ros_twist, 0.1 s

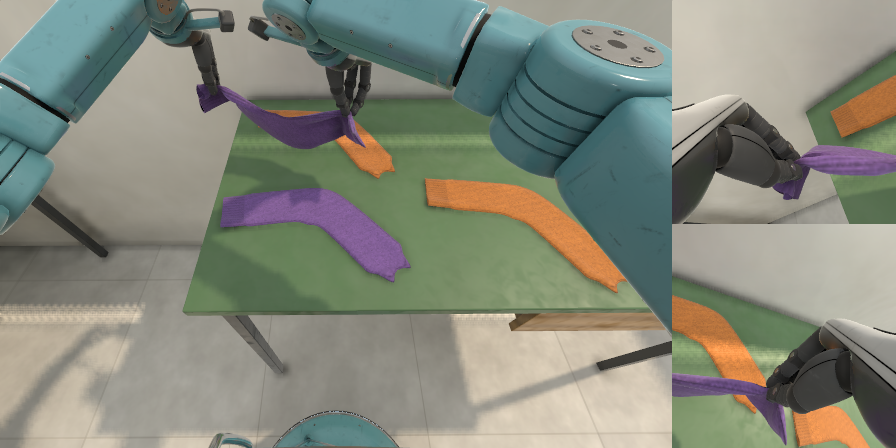R 647 -22 977, 2 -2 -100, 78 -63 3, 0, tips 14 39 124, 21 48 125, 5 49 125. L 724 238 977, 3 0 -100, -98 -20 -3, 0, tips 14 -37 125, 20 -51 126, 4 -51 126. Base. Head 0 54. Camera 168 1 1287, 58 0 -81, 0 -100 0

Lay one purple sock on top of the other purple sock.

right_twist: {linear: {x: 0.000, y: 0.000, z: 0.000}, angular: {x: 0.00, y: 0.00, z: 0.00}}
right_gripper: {position: 0.000}
right_thumb: {thumb_x: 0.000, thumb_y: 0.000, thumb_z: 0.000}
right_index: {index_x: 0.000, index_y: 0.000, index_z: 0.000}
right_middle: {middle_x: 0.000, middle_y: 0.000, middle_z: 0.000}
left_twist: {linear: {x: 0.000, y: 0.000, z: 0.000}, angular: {x: 0.00, y: 0.00, z: 0.00}}
left_gripper: {position: 0.000}
left_thumb: {thumb_x: 0.000, thumb_y: 0.000, thumb_z: 0.000}
left_index: {index_x: 0.000, index_y: 0.000, index_z: 0.000}
left_middle: {middle_x: 0.000, middle_y: 0.000, middle_z: 0.000}
cmd_vel: {linear: {x: -0.030, y: 0.162}, angular: {z: 0.00}}
head: {pan: 0.00, tilt: 0.00}
